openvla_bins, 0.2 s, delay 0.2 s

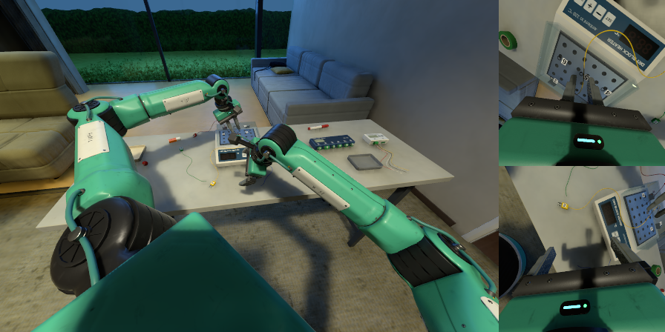R -17 3 577, -40 28 87, 8 -94 34, 110. L -66 -174 773, 25 55 80, -84 54 -11, 22. Camera 514, 0 -74 -67

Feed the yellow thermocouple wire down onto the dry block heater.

128 128 128 128 128 128 255 128 128 128 128 129 127 51
